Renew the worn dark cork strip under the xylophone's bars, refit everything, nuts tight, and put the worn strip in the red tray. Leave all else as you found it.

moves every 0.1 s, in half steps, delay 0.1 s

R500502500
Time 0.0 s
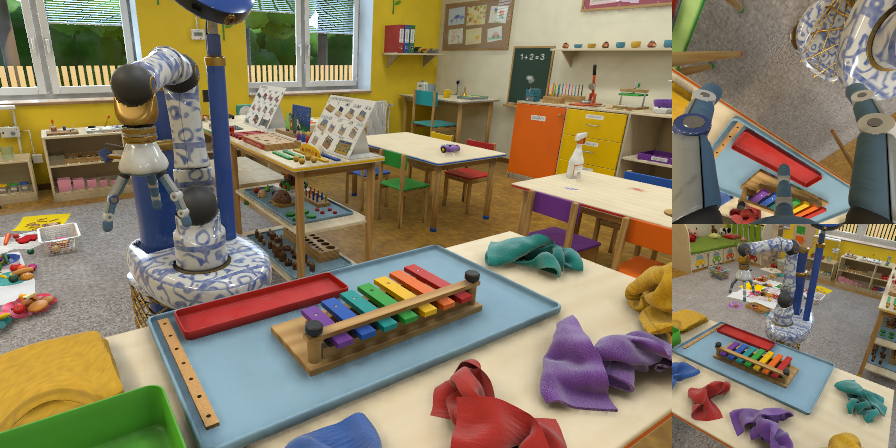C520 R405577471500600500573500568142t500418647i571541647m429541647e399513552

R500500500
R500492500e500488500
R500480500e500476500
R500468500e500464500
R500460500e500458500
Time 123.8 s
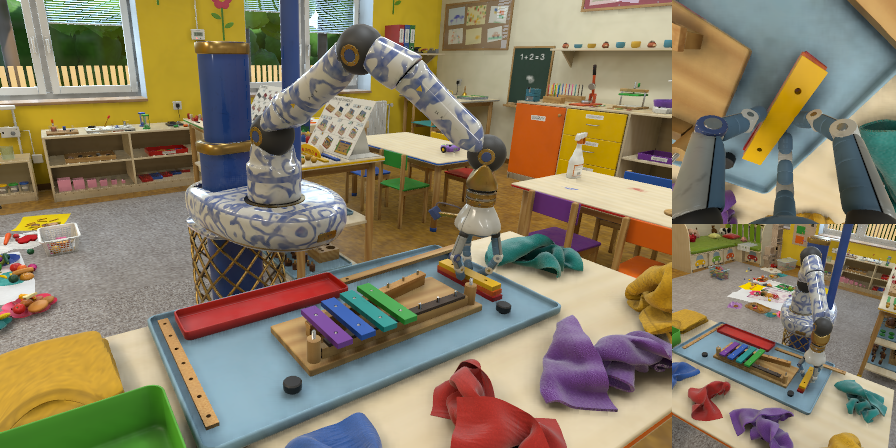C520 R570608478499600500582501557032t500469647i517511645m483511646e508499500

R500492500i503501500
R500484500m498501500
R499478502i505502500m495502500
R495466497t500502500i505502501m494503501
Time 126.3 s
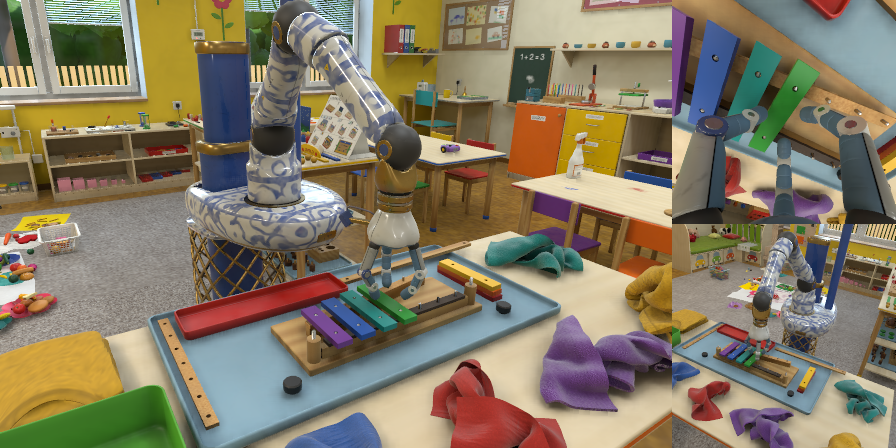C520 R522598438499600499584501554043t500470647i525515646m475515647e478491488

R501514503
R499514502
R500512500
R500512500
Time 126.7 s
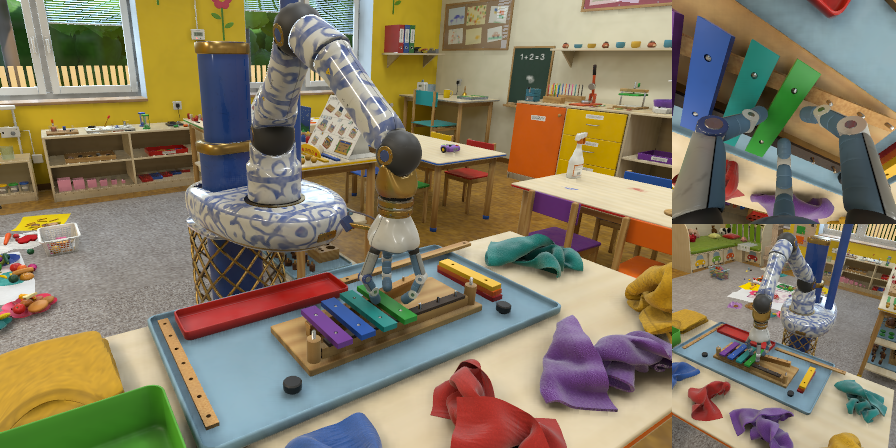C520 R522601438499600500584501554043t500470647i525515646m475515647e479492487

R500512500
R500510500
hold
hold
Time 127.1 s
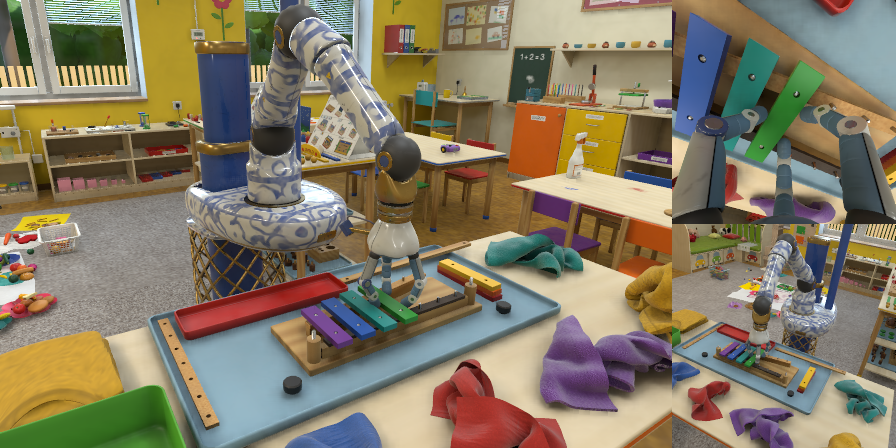C520 R522603438499600499584501554043t500470647i525515646m475515647e479492486

Rt500501499i499500500m501499500
Ri496498500m504497500
Rt500501500
Rt500500501i496498500m505497500
Ri496497500m505497500
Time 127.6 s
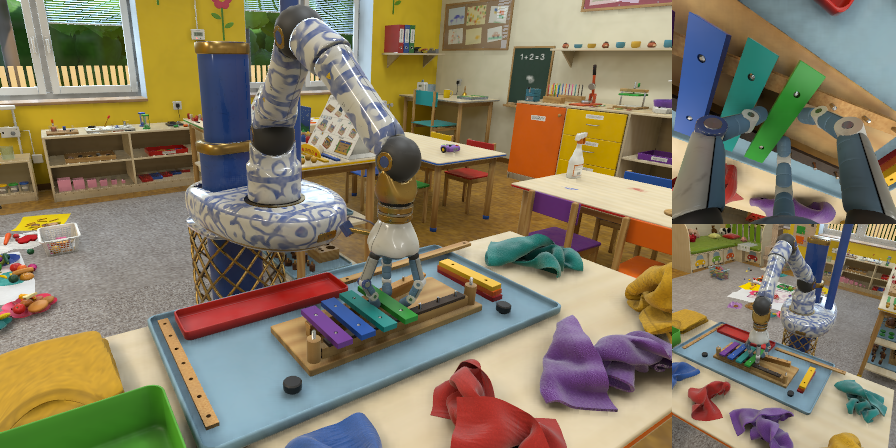C520 R522603438499600499584501554038t500470647i522513647m478512647e479492486

Ri496497500m501500500
Rt500500499i496497500
Ri495497500
Ri495497500
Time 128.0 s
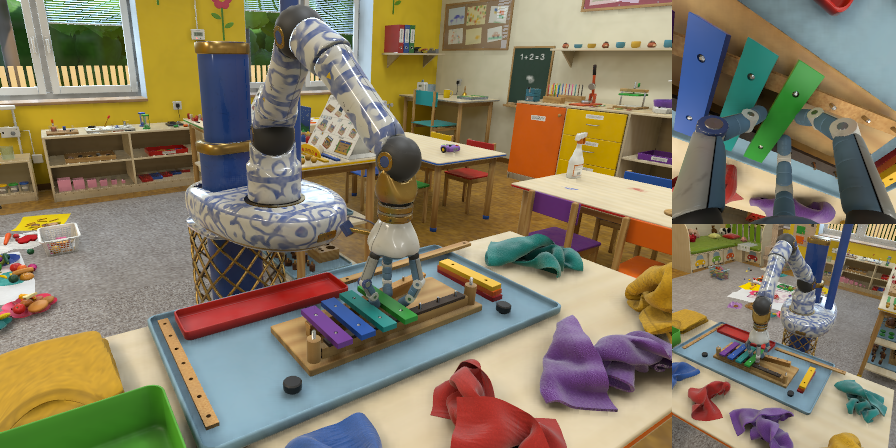C520 R522603438499600499584501554035t500469647i518511647m479512647e479492486

Rt500505499i497498498m505497498
Rt500507498i496497497m507496497
R500498500i497496497
R500494500i498496498m503497499
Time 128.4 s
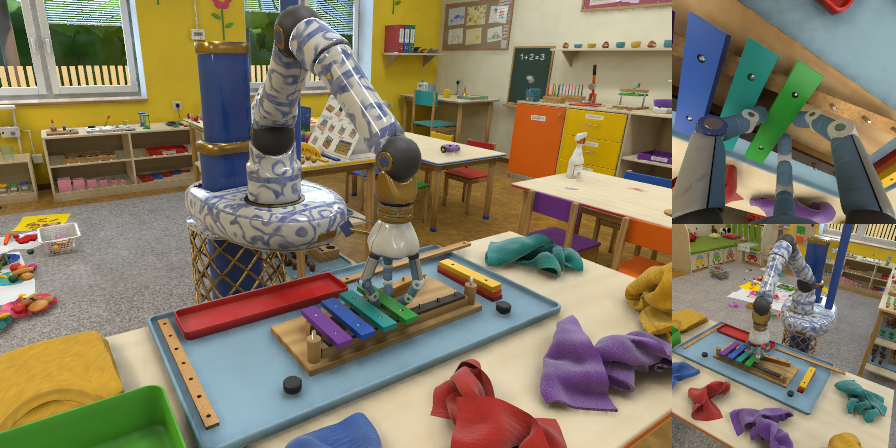C520 R522602438499600500584501554029t500471646i515511646m484511645e479492486

R500488500t500505499m500497500
R500482500i499495499
R508472506
R519464516
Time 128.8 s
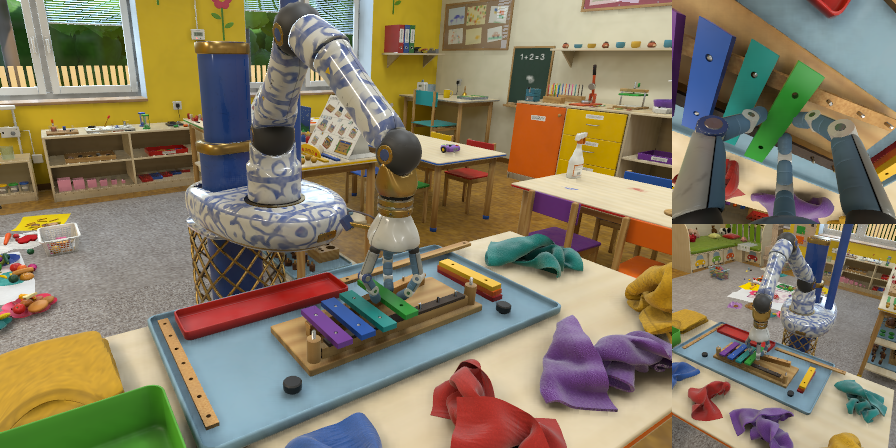C520 R523598438499600499584501554030t500470647i515510646m483511646e479490488

R541468534
R563476553
R581488566
R590496575500498500500
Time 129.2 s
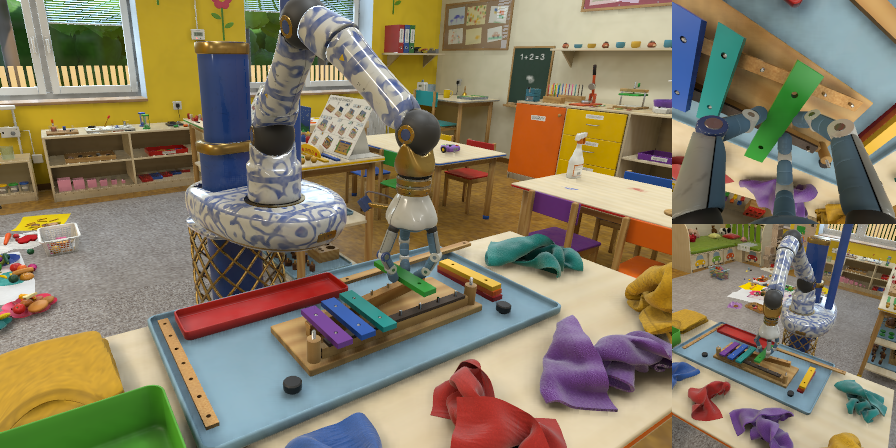C520 R535592449499600499584501554030t500470647i515510646m483511646e484487494

R592502579
R592502579i500495499m499496500
R593504577
R593508577
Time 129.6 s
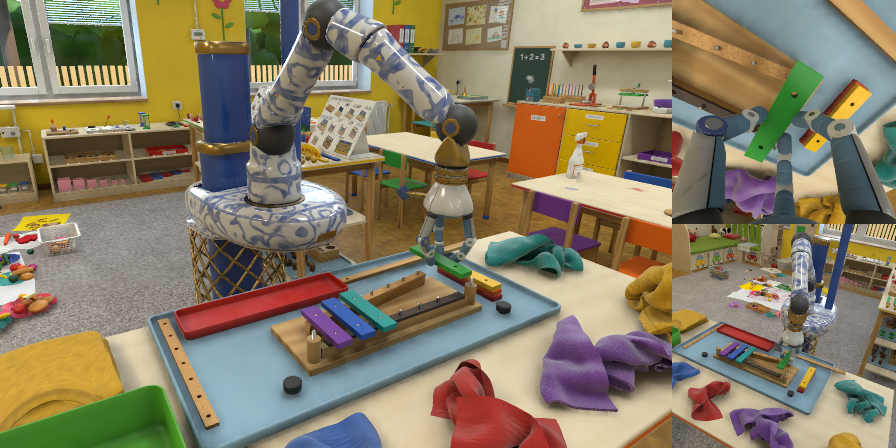C520 R555592465499600499583502555030t500470647i516510646m483510646e495489499

R582524569
R564538555
R541546534501498498500
R520542517
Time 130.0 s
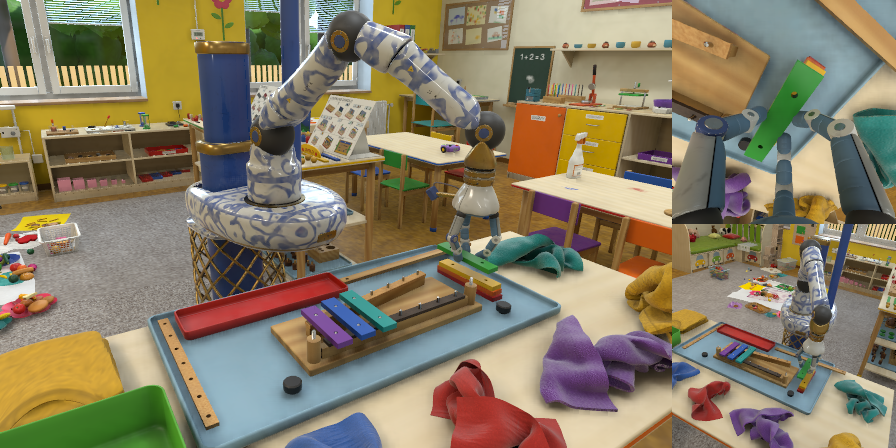C520 R569599477499600499583502556030t500470647i516509646m483510646e505495502

R506530505
hold
hold
hold
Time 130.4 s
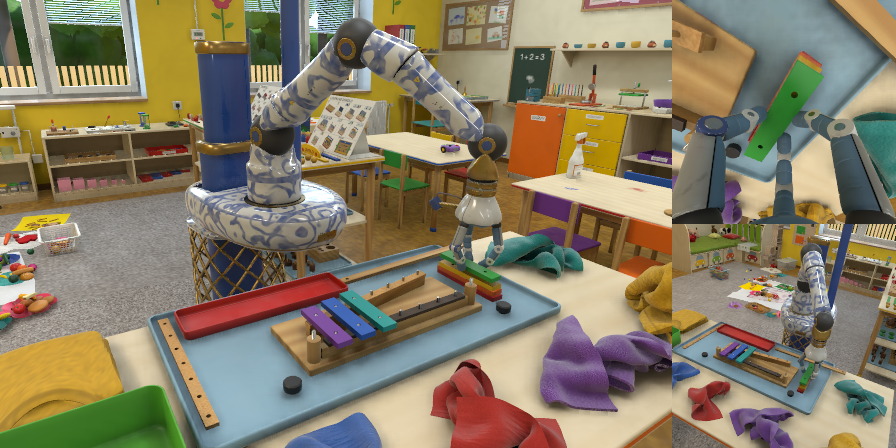C520 R570603478499600500583501556030t500470647i516509646m483510646e506497501

R496480498500508500500
R492458494500518500500
R474446480500536500500
R454446463500556500500
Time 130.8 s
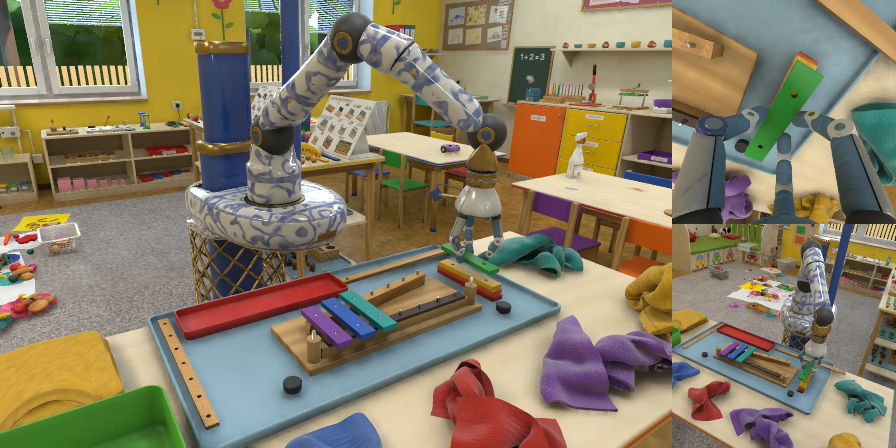C520 R567595476499600500590501543030t500470647i516509646m483510646e503492503

R435462447500570500500
R421486435500576500500
R419520434500576500500
R427546440500572500500
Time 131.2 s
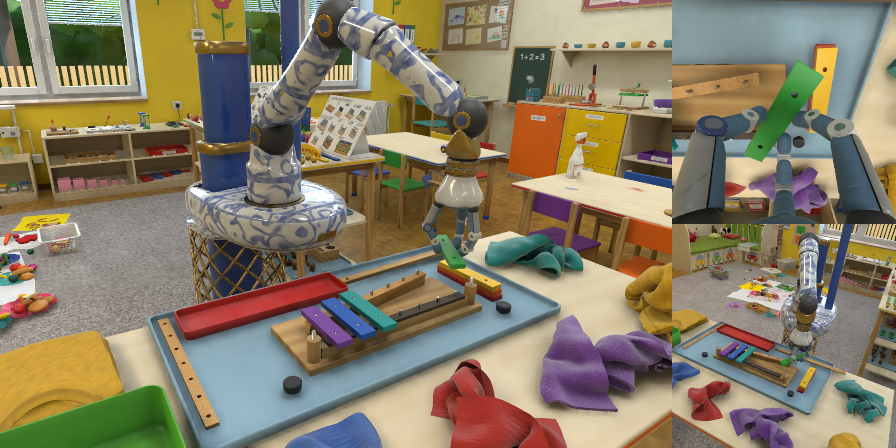C520 R552591463500600500600500491030t500470647i516509646m483510646e496487503

R449564458502562501500
R472570476500550500500
R487560491499528502500
R495544497
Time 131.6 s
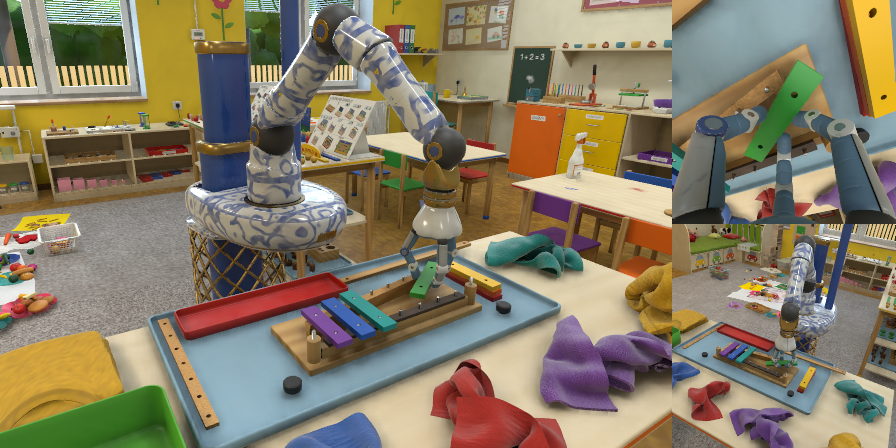C520 R545604457499600501589501455030t500470647i516510646m483511646e498492498

R497526501500500500500
hold
Rt500505499i497495498m499495499
hold
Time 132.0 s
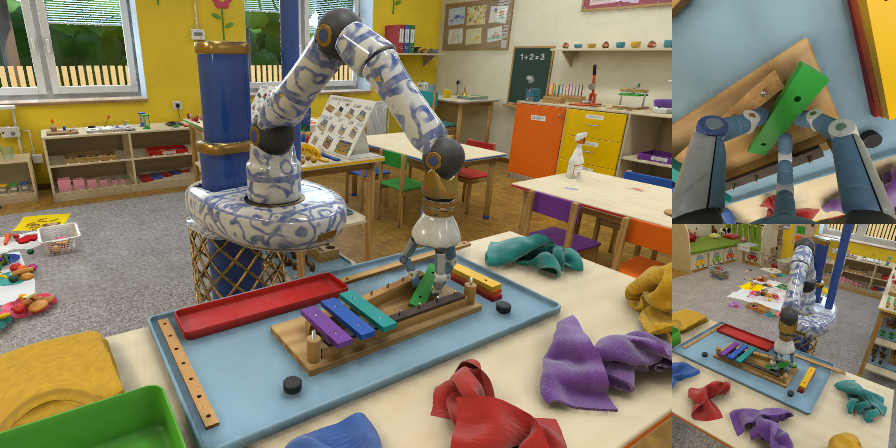C520 R545606457499600500589501455030t500472646i517511646m483512646e498493498

hold
R496518503
R496522503
R500502500500500500500
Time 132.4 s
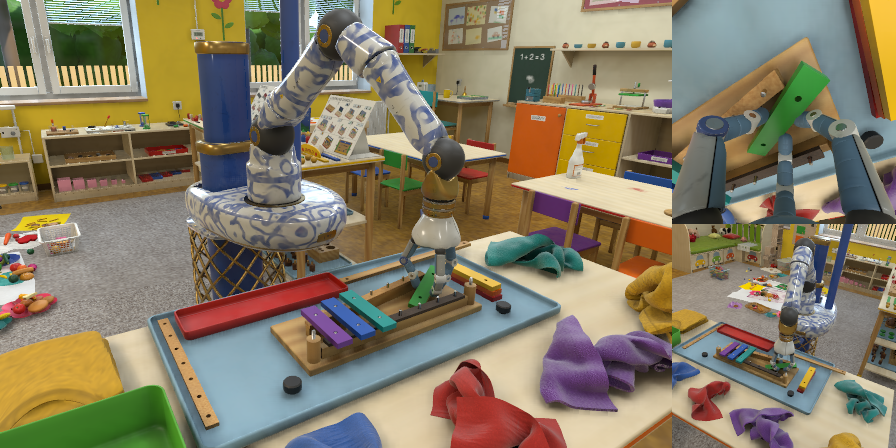C520 R545607457499600500589501455030t500473646i516512646m483512646e499493497

hold
hold
hold
hold
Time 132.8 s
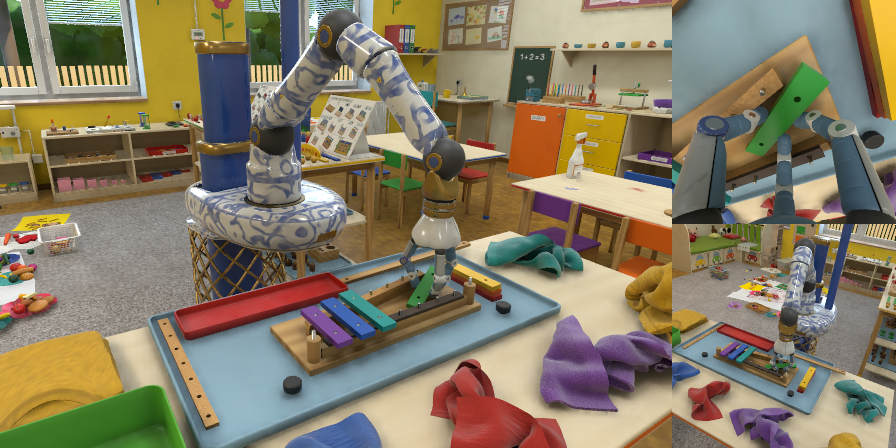C520 R544606457499600500589501455030t500471647i515511646m482511646e498493498

hold
R501480503498494499500
R503456504496484498500
R513436514494468499500i500495499
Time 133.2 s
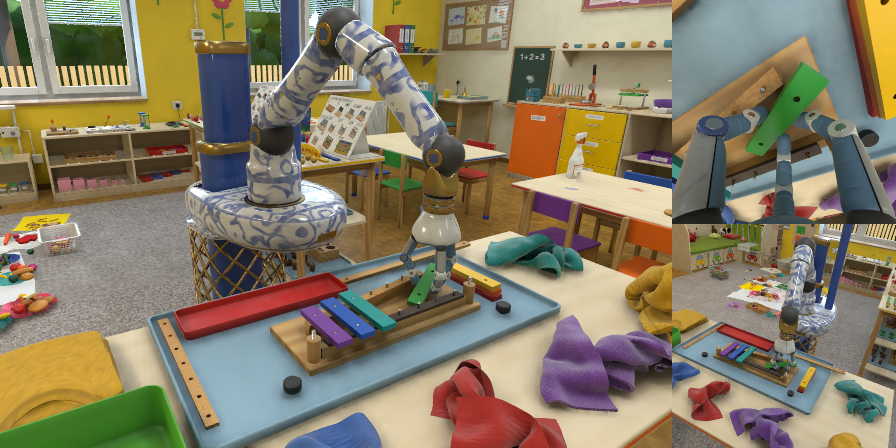C520 R545602457500600499591500460030t500470647i515510646m482510646e497490499

R527430525492452498500
R552444547490440497500
R571468563488432496500
R582494572489430495500
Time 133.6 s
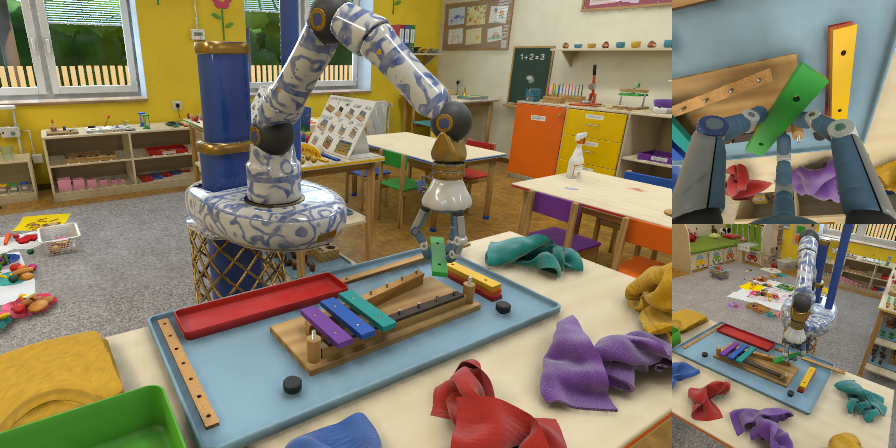C520 R555590466504600492600496501030t500470647i515510646m482510646e495484507

R579516570490430493500
R560540553491436491500
R542554537494442490500
R521554520497458492500
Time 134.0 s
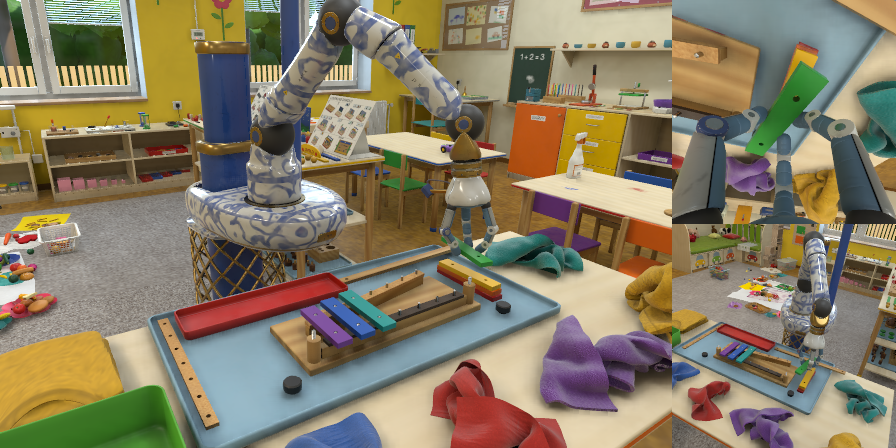C520 R569596478514599490588493547030t500470647i515510646m482510646e500487507

R507542508498472495500
R501524503
hold
R498502499500500500500
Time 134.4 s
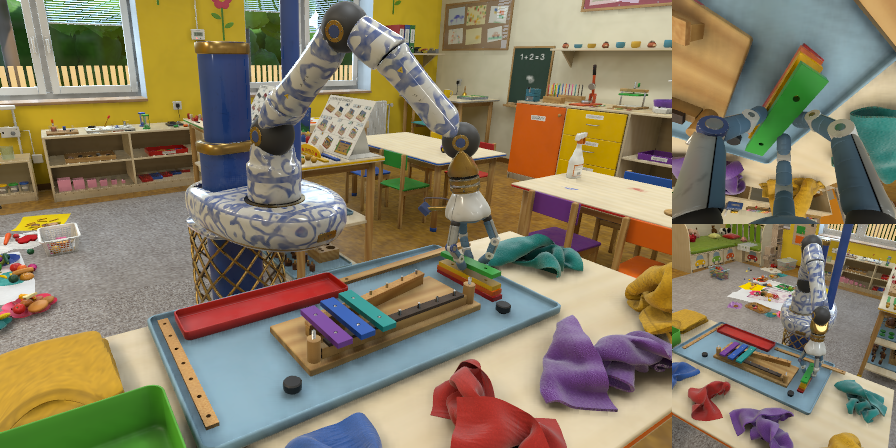C520 R570602479517598491581491558030t500470647i515510646m482510646e501489505

R498502499
hold
R500508500
R499512497
R499514497
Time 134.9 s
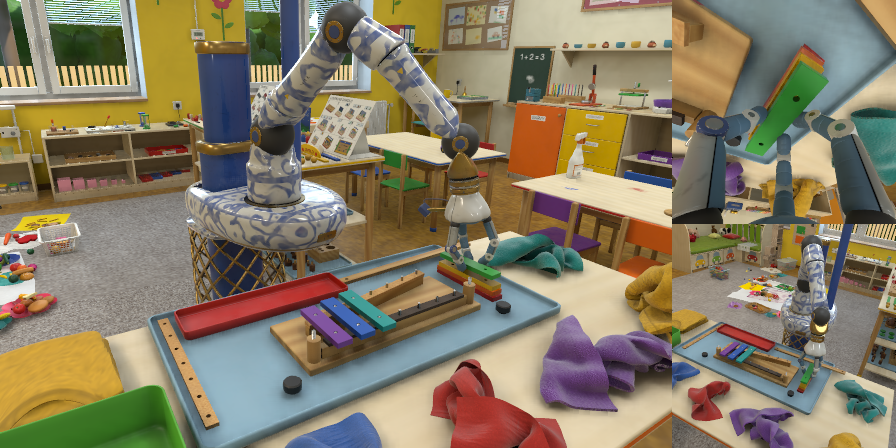C520 R570603479517598491581491558030t500470647i515510646m482510646e501490504

R498512499
R500510500
R500510500
R500512500
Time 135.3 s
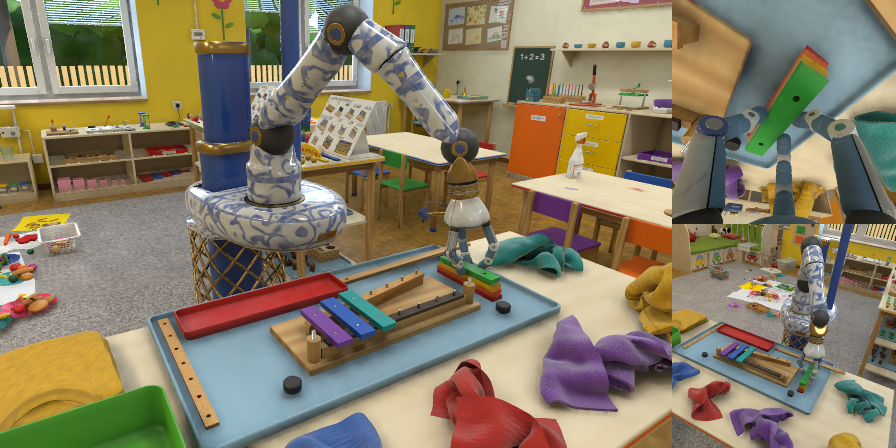C520 R570605478517598491581491558030t500470647i515510646m482510646e502491504

R500512500
R500502500
hold
hold
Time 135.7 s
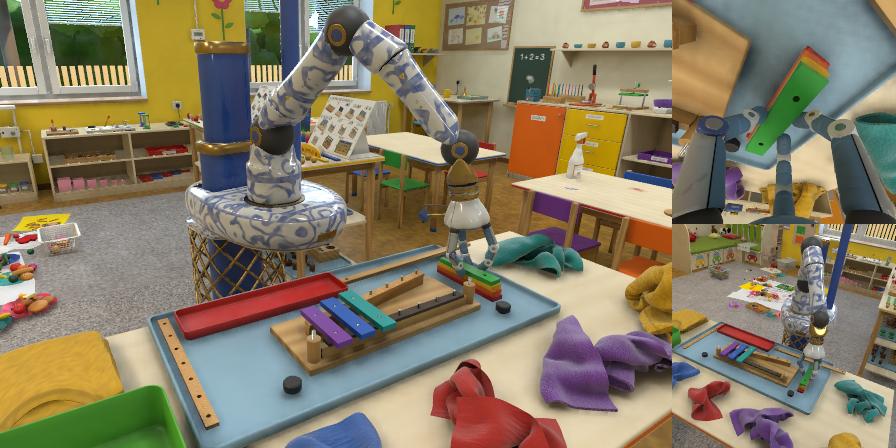C520 R570605479517598491581491558030t500470647i515510645m482510646e502491504

hold
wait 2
Ri500496500m501497500
Rt500503499i500498500m500498500
R502502501t500499500i500500499m500500499
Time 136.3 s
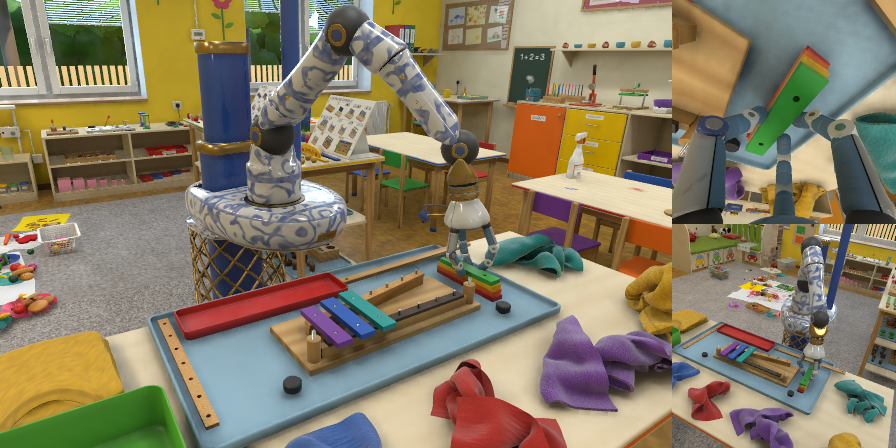C520 R570605479517598491581491558030t500470647i515510646m482510646e502491504

R502500501i501500500m499500500
R502500501t500499500i502501500m498501500
R502494501t500498500i503501500m497501500
R502488501t500498500i503501500m497501500
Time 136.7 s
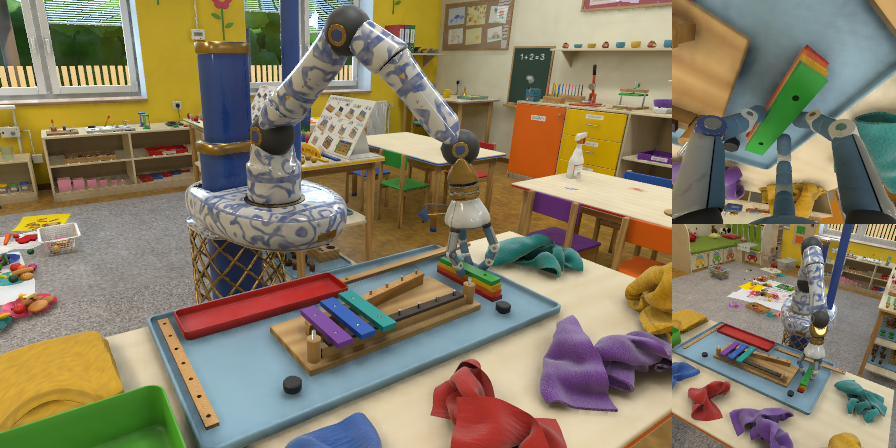C520 R570605479517598491581491558033t500468647i516511646m481511646e502491504

R500482500m498501500
R498476499t500501500i506503501m496502501
R492466494t500503500i506503501m496502501
R482460486t500504500i506502501m497502501
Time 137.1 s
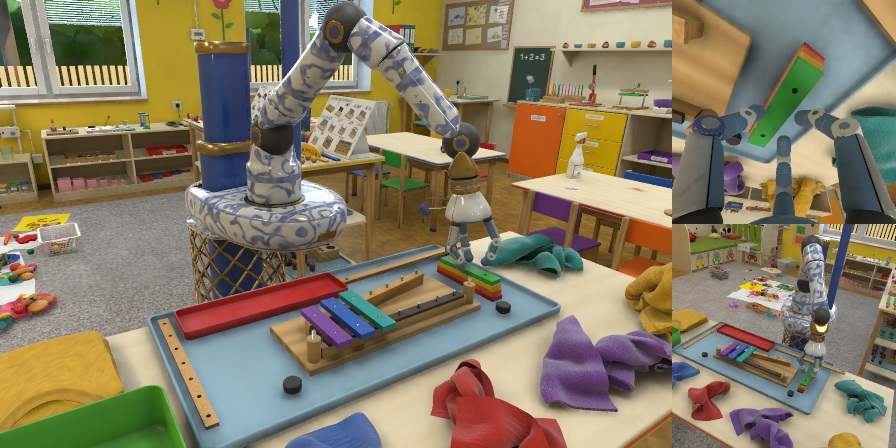C520 R570600479517598491581491558040t500467647i521513646m478513646e499488505

R459462466501500503500t500503499m498502500
R437472447504500506500
R422484433505502507500
R414496427504502509500
